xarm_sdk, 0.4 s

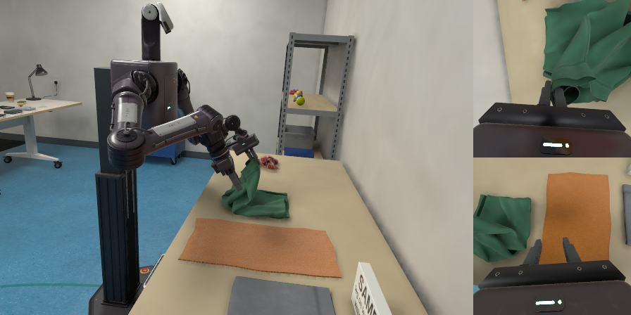R 445 -196 984, 51 10 -85, 19 -98 0, 42. L 489 108 974, 57 0 -82, -82 0 -57, 5. Base. Camera 551 -1271 1417, -11 95 -29, 99 13 6
right.set_servo_cartesian([444.7, -196.3, 984.4, -179.7, -31.5, 10.9])
right.set_gripper_position(326)
left.set_servo_cartesian([489.5, 107.7, 974.4, -145.6, -0.1, -90.3])
left.set_gripper_position(42)
base.move(0.0, 0.0, 0.0)

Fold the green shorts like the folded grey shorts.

right.set_servo_cartesian([446.0, -196.2, 983.8, -179.7, -31.4, 10.9])
left.set_servo_cartesian([490.5, 107.8, 974.1, -145.5, -0.1, -90.3])
left.set_gripper_position(53)
base.move(0.5, -0.1, 0.0)
